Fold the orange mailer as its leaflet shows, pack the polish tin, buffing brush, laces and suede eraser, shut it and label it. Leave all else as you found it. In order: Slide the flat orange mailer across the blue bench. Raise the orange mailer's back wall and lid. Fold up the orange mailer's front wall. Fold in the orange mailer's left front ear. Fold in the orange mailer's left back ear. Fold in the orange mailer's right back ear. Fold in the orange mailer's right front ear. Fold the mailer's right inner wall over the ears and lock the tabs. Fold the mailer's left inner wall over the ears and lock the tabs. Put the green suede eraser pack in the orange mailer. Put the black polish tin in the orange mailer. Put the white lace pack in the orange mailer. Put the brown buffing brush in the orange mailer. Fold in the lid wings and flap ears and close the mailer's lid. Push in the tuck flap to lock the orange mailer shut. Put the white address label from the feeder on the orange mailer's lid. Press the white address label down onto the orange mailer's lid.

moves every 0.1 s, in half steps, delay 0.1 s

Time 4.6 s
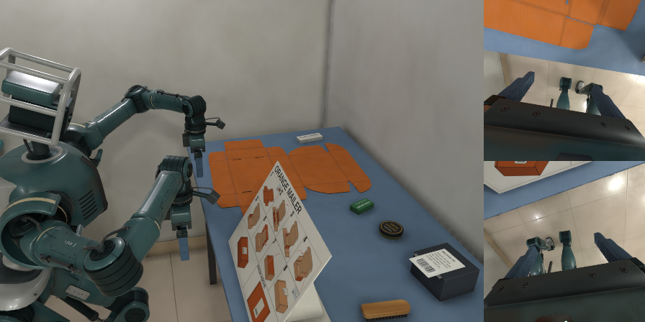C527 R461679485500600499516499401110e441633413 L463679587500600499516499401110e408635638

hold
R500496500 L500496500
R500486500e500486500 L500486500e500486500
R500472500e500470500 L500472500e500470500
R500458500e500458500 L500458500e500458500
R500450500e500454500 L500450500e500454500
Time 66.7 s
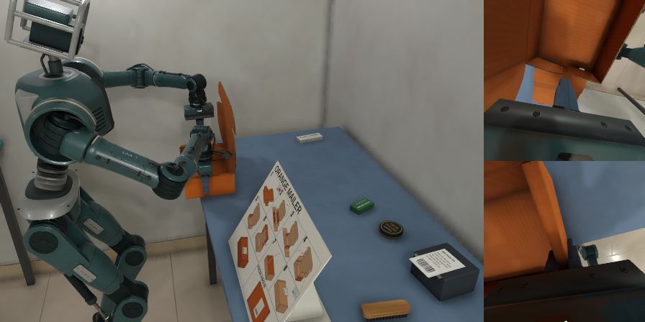C527 R466709594501600498518498402013e449653521 L458684661503600496404502473000e394635705

R509508438 L510486482481452485500
R511508435497498501500 L512488479478446483500
R511508435497498501500 L514486480476444481500e467500516
R511508442497498501500 L511486481476444481500
R508508450497498501500 L512484482476442481500
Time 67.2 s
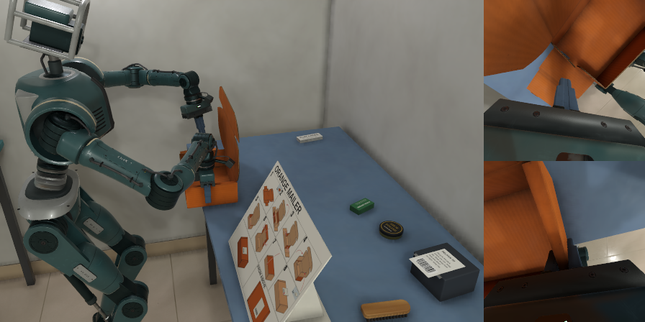C527 R468709580501600497520497402013e448652510 L461681657522596484425506435000e388636707

R504508469 L512484482476442481500
L514484483476442481500
L513484485476444481500
L513484485478444480500
L512484486476444481500
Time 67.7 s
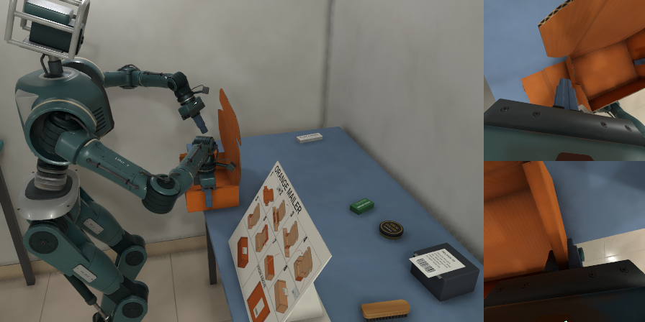C527 R469709575501600497521497402013e446652504 L464676652549585483473496404000e380638710

L512482486476444481500
L511484488476446481500
L510486490480450484500
L511490495485464487500
L514492497491476492500
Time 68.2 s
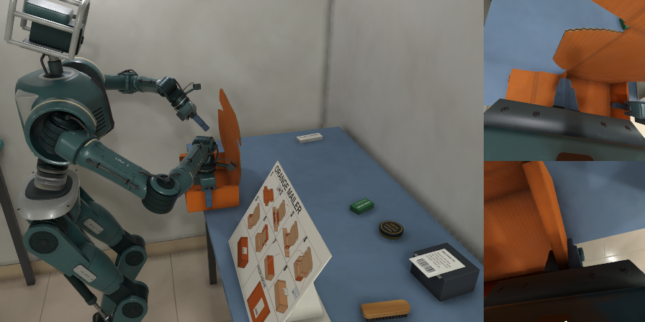C527 R469709575501600497521497402013e446652504 L467671649567574494515478404000e381643708

L529496508495488497500e516500494
L548498516
L559502521500498500500
L561502520
L559504516
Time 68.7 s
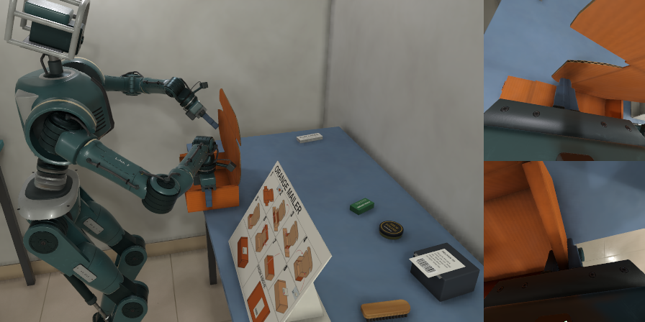C527 R469709575501600497521497402013e446652504 L477671652568573496521476405000e385644706

L546504510
L515490506
L483472503
L456452504500500500500
L439446504499502502500
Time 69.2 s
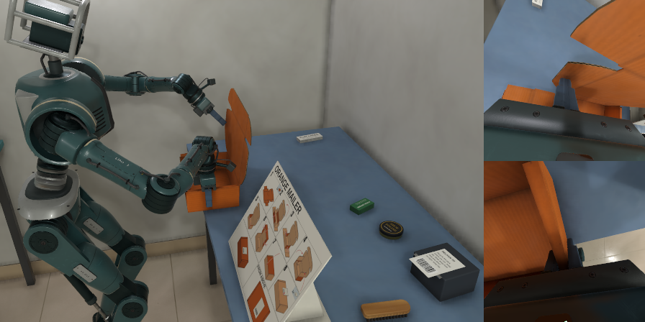C527 R469709575501600497520497402013e446652504 L481667654568573496521476405000e389643704

L437466508495502507500
L439496511492504512500
L434534518486508520500
L424564526479512527500
L414582531476514532500
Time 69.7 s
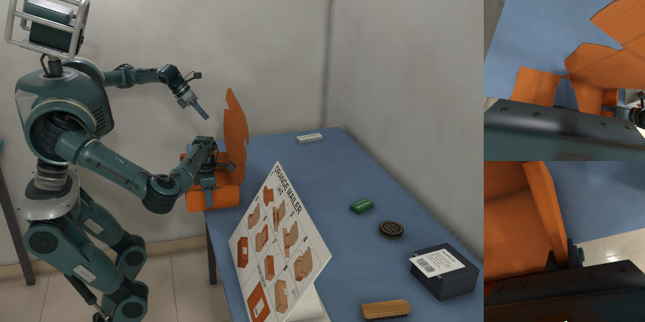C527 R469709575501600497520497402013e446652504 L462668659557580485519469407000e372637713

L408586532475516534500
L405588532475516534500
L409588534474514531500
L424592540475510522500
L441596547477506513500
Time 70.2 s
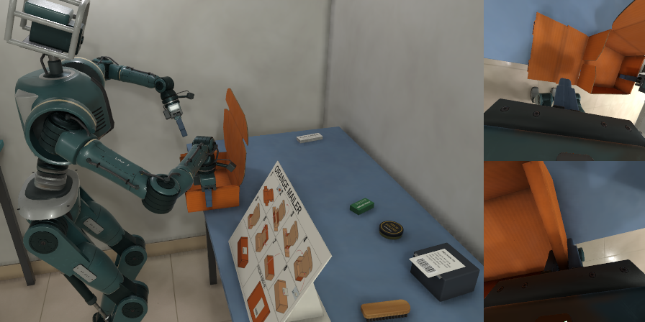C527 R469709575501600497520497402013e446652504 L438691669532586460518453413000e352628716

L460600555480502501500
L478598557484496491500
L488580550489494488500
L492558536492496490500
L495530518
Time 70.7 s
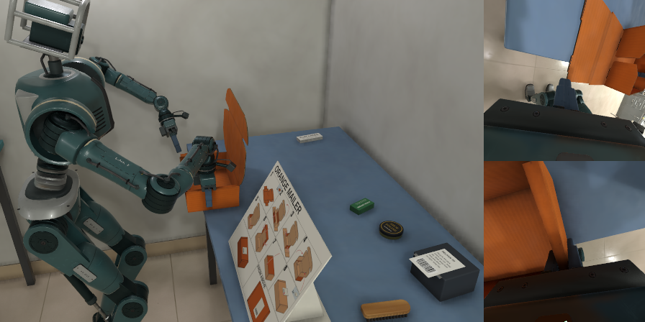C527 R469709575501600497520497402013e446652504 L432712681536579450518442421000e348629715

hold
hold
hold
hold
L501498498
L499496497
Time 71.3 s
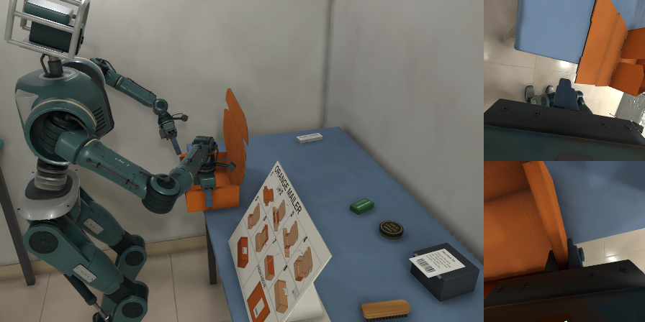C527 R469709575501600497520497402013e446652504 L431714683537578450517441421000e348630715

hold
hold
hold
L506524495500502500500
L511544491e519532496
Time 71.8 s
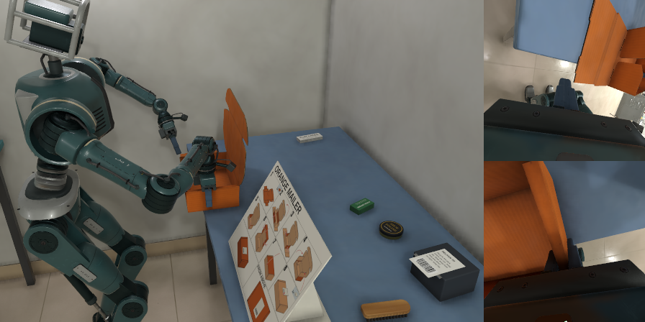C527 R469709575501600497520497402013e446652504 L431714683537578450517441421000e348630715

L512548489500504500500e525534495
L513534487
L513524477
L513514470
L511504474
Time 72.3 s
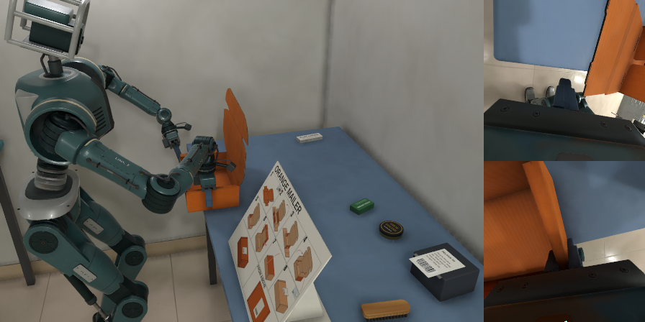C527 R469709575501600497520497402013e446652504 L435724677536578449515441421000e354638714

L508494481
L505478489
L503462492
L503446492
L504434491
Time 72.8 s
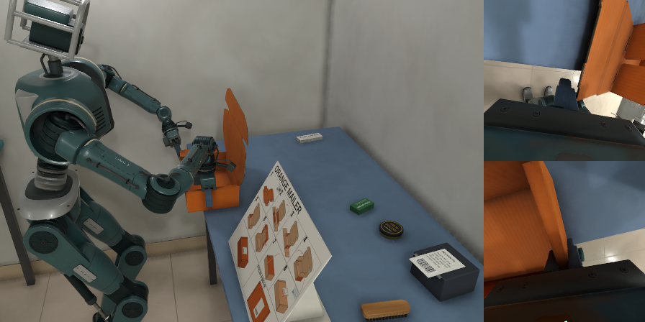C527 R469709575501600497521497402013e446652504 L436718674536578449515441421000e354637714

L505430486501502503500
L506432480501502503510
L511434474502502504508
L513440470504502505511
L517444465508504506500
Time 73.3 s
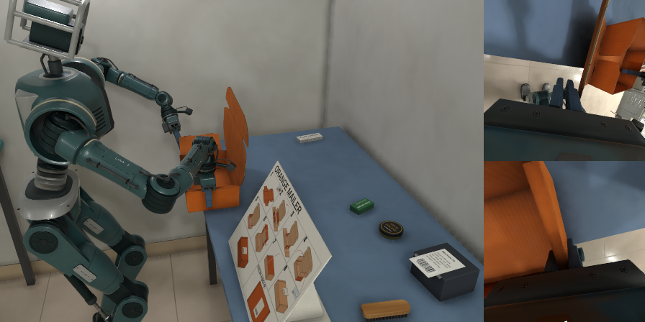C527 R469709575501600497520497402013e446652504 L438700669534580450516442420006e351630715

R498508496499498502500 L516450462512504508518
L518454459516504511500
L519460458521504512514
L521466456525504513500
L523472453526504515514
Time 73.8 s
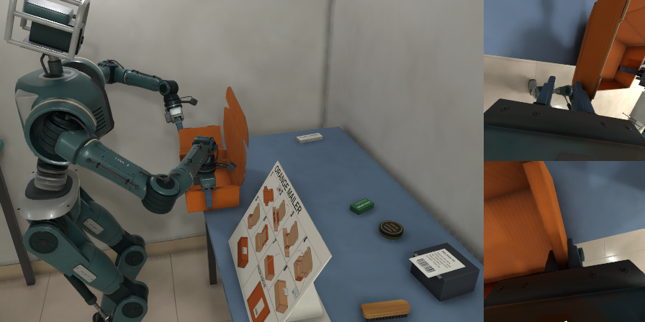C527 R469709575501600497520497402013e446652504 L442687657524590463517458411038e364635714

L525478449529504518500e606526476
L528484449529502518514
L529490447529502518500
L529498447529502518504
L530506453526502515500
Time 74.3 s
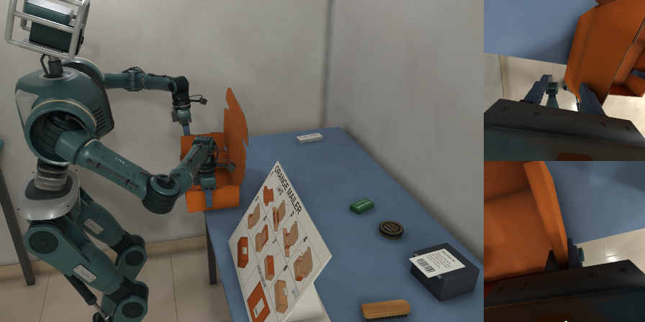C527 R469709575501600497520497402013e446652504 L448683645510598485519483403062e387639707

L529514462518500512500
L529526472510500510500
L530534474508500506500
L527542482505500503500
L524546490
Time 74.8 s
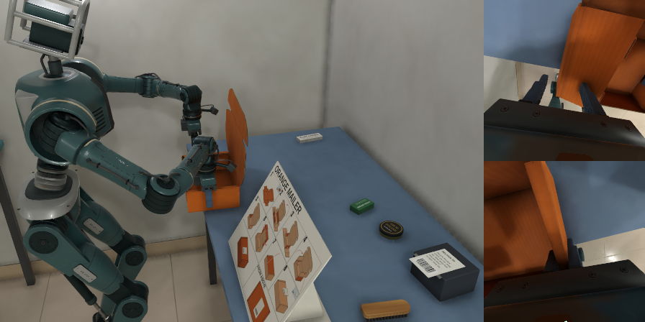C527 R469709574501600497519496402013e446652504 L456689636500600499519499402062e407643692

L519548501
L514546505503498499493
L509544501507500500500
L505540496512500501489
L502540501513500502500
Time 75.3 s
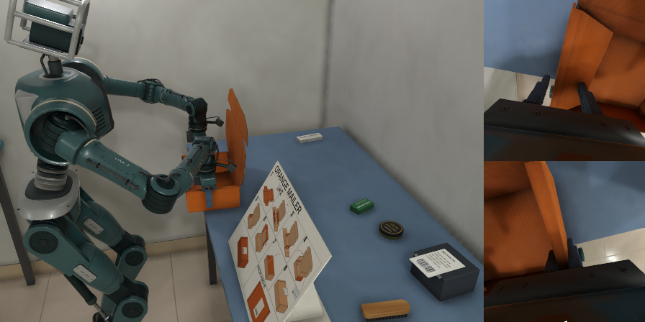C527 R469709574501600497519496402013e446652504 L459700635500600504519504402051e408647689

L497540508512500503493
L497536512508500503500
L497530512504500501489
L498516511498500499500
L497506512491498499490
